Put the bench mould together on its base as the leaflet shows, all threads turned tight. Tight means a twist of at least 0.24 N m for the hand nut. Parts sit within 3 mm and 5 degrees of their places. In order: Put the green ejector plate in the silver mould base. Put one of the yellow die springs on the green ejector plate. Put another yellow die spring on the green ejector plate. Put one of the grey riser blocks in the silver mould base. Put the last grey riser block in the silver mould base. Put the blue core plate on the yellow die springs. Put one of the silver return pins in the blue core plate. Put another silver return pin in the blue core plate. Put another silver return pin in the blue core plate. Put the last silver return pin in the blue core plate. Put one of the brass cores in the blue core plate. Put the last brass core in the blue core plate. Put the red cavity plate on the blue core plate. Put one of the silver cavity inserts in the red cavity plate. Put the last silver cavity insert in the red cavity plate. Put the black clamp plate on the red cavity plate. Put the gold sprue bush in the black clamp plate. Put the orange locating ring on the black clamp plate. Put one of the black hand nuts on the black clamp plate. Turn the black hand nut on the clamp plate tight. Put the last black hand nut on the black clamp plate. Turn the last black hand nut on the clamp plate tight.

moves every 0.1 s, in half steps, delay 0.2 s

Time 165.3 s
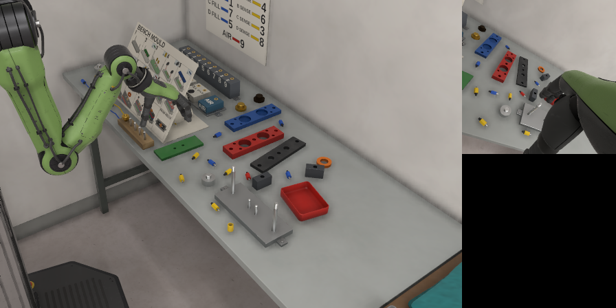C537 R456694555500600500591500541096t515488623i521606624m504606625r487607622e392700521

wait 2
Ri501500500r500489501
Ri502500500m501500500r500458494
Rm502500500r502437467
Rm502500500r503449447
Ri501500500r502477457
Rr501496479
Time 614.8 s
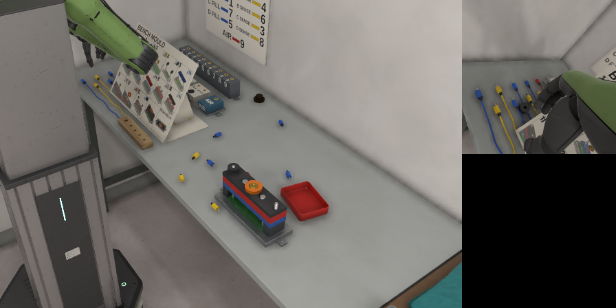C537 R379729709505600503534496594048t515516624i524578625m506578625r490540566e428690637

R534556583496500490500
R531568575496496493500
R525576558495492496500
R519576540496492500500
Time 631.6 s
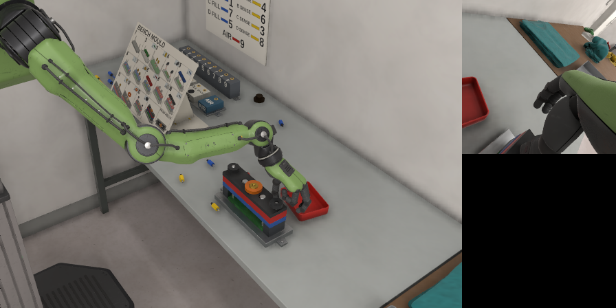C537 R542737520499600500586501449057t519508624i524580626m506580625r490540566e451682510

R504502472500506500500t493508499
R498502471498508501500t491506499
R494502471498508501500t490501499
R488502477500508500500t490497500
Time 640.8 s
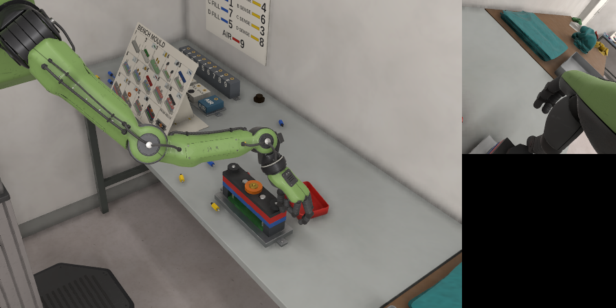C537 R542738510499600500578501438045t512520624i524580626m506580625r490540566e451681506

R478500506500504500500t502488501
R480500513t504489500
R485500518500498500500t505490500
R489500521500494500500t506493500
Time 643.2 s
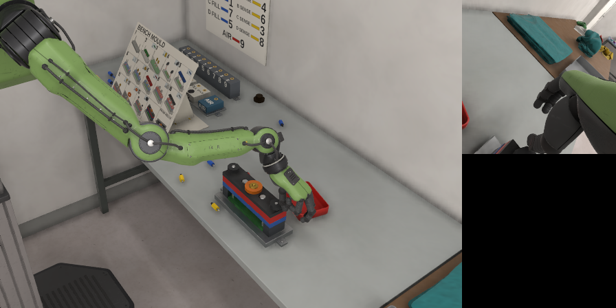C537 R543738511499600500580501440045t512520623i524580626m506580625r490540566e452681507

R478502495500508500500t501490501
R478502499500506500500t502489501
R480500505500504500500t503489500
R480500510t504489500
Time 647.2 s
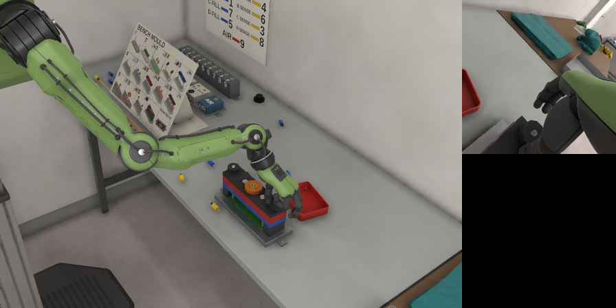C537 R536739517499600500582501443059t518506624i524580626m506580625r490540566e447685506

Rt500512500
R509498504500496500500t500513500
R518496510500492500500t500513499
R524496509500492500500t501514499
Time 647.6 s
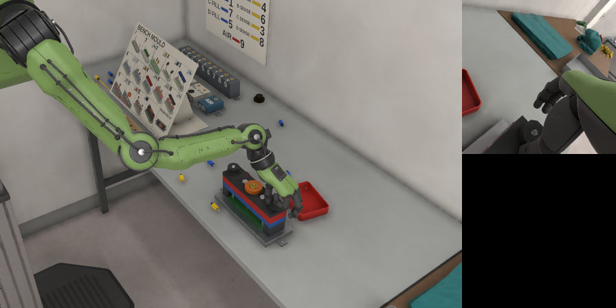C537 R536739518499600500582501443058t517507625i524580626m506580625r490540566e447685506

R525498503500494500500t501516499
R524498497t499517499
R520498490500498500500t497517499
R517498482t494513498
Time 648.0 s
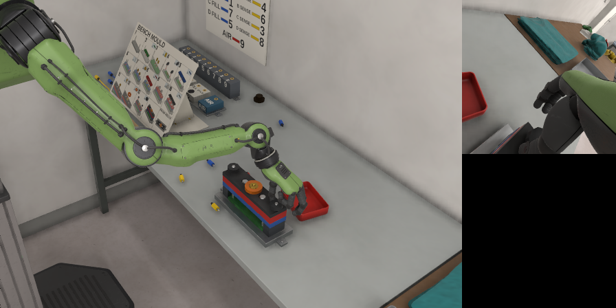C537 R540739520499600500585501448055t520510625i524580626m506580625r490540566e450683509

R515500479499502498500t492510498
R510502478500504500500t491503499
R502502480500504500500t493497500
R498498482500506500500t496494501
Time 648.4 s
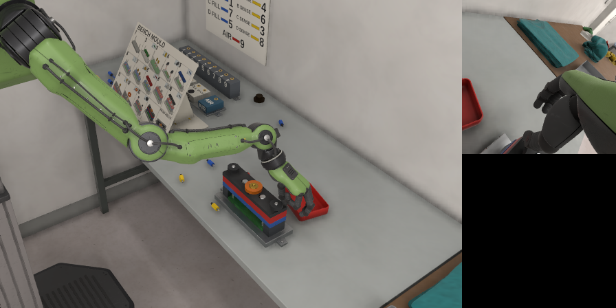C537 R544739516499600500584501446039t515526623i524580626m506580625r490540566e452681510

R494498483500508500500t498492501
R490500480500510500500t499491501
R487500482500510500500t500491501
R482500485500510500500t501491501
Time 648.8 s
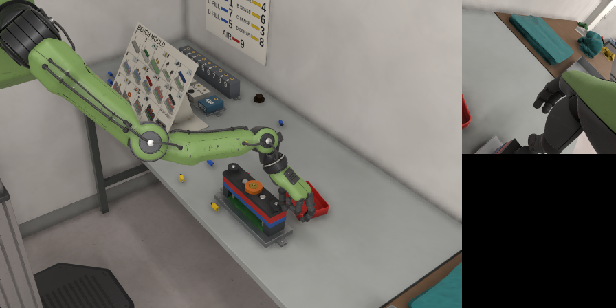C537 R544738512499600500582501442043t512522623i524580626m506580625r490540566e452681508

R479500492500510500500t502490501
R477500498500508500500t503491501
R479500504500506500500t503491500
R479500508t503489500
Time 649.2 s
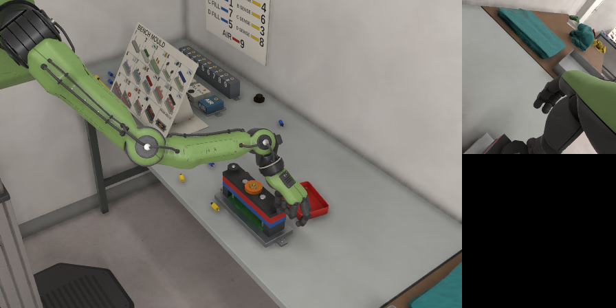C537 R540739509499600500577501436047t512518624i524580626m506580625r490540566e449682505

R484498512t504492500
R487498517500498500500t505492500
R490500522500494500500t505491500
R493500528500492500500t506490501
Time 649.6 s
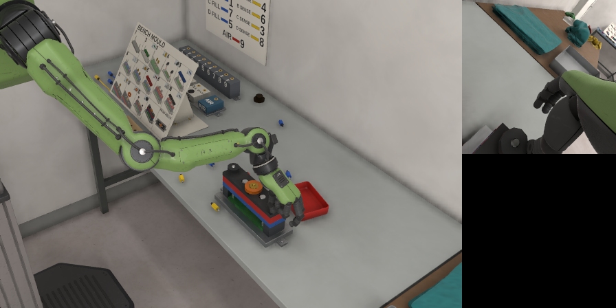C537 R536739511499600500576501435049t512516624i524580626m506580625r490540566e447684503

R497500530502490499500t508489501
R505496527502490499500t509494501
R511498521500490500500t507500500
R509500511t503503500
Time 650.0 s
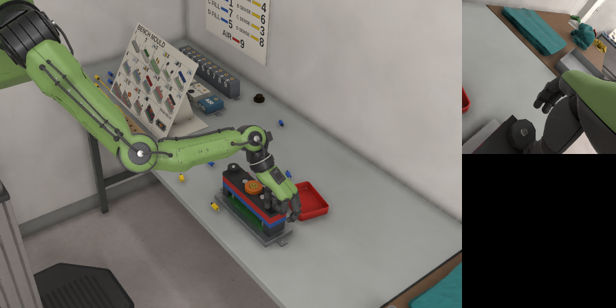C537 R536739516499600500581501441060t517505625i524580626m506580625r490540566e446685505

R504500502500498500500t501505500
R501498497t499506500
Rt498508500
Rt497509500
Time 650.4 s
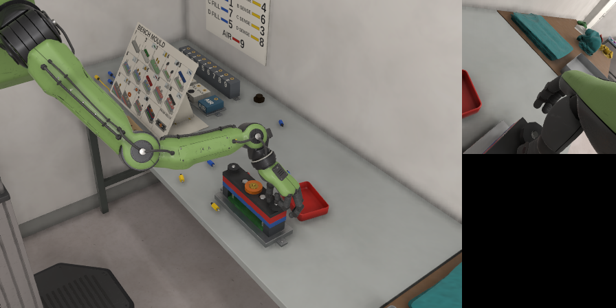C537 R537739517499600500582501443059t520506625i524580626m506580625r490540566e447685506

R501500497t496510500
R501500497t495512499
Rt495513499
Rt495505500i500497500m500498500
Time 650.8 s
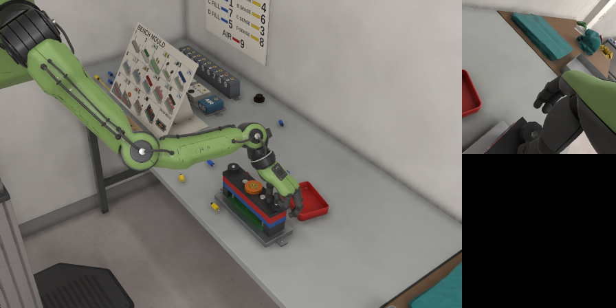C537 R537739518499600500582501443058t519507625i524580626m506580625r490540566e447685506

R501500497497494499500t496510499i499496499m500496499
R499500498496488500500t498525497i499488498m500489498r500500498
R496500500492482502500t500541491i498482496m500483495r500500497
R493502504489476502500t500547486i498481495m499482494r500500497
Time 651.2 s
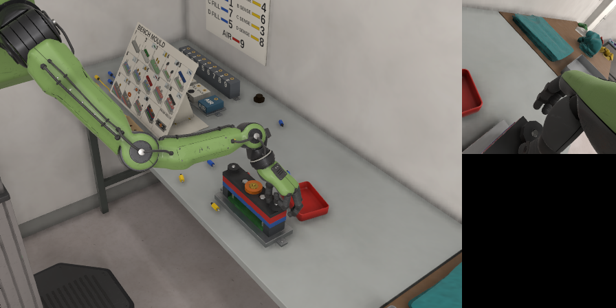C537 R536739518499600498585500448046t520511624i523571624m506573624r490540565e446686505

R494502501488474500500t494504500i501508502m500507502r500500502
R500502496487472501500t492498500i502515503
R498502497488474503500t490496501i502514503m501515505
R494502501489478502500t492499500i500505501m500505502
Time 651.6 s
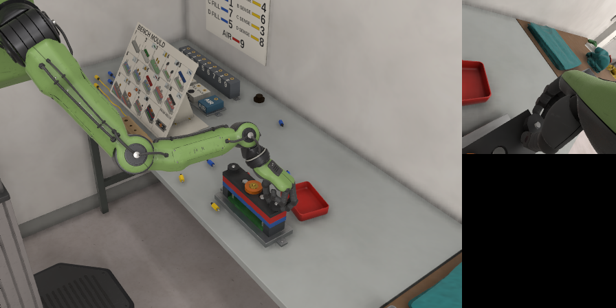C537 R534739519499599490593497463039t519518624i523572625m506572624r490540565e443687503

R491502508491482501500i499500500m500501500
R493502507493486500500i500498499m500498499
R496500505496492500500
Rt501499500
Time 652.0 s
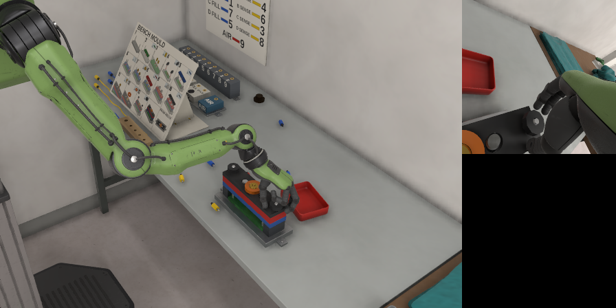C537 R533739519500598483597496477044t511518624i524576625m506577625r490540566e441688502

Rt503500500
Rt504503500i500498500m500498500
Rt504506500i500496500m500495500
hold
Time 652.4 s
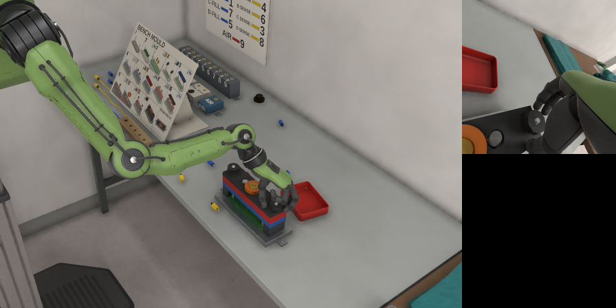C537 R533739520500598482597496478042t513518624i524575625m506575625r490540566e441688502

Rt501505500i500496500m500495500
Rt501504500i500496500m500495500
Rt501504500m500495500
Rt501504500i500501500m500495500
Rt501504499i499499500m500498499
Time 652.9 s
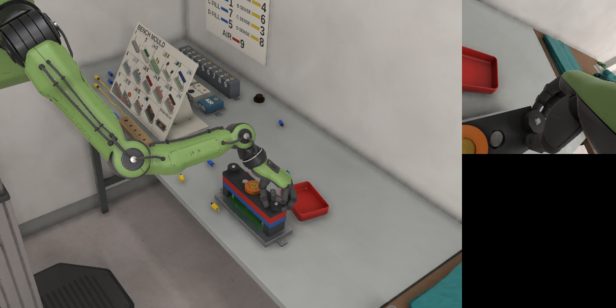C537 R533739520500598482597496478031t515523625i524571625m506568626r490540566e442688502

Rt502521494i498490498m500490496r500500498
Rt504536486i498481495m499483492r500500497
Rt504537484i498481494m499482492
R502500499505508497500t504537484i498480494m499482492r500500497
R501500497511520498500t503531488i498483495m500485494r500500497
R502500496512526497500t504534486i497482495m500483493
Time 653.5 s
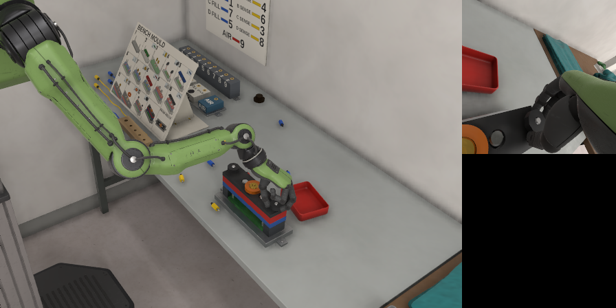C537 R532739520500599485596496473026t514527624i525569625m505566625r490540562e441688502

R502500496514526496500t506538483i496479493m500481492r500500497
R500500496514526496500t508542480i496478493m500480491
R500500496514528496500r500501497
R501498497514528496500t510542480
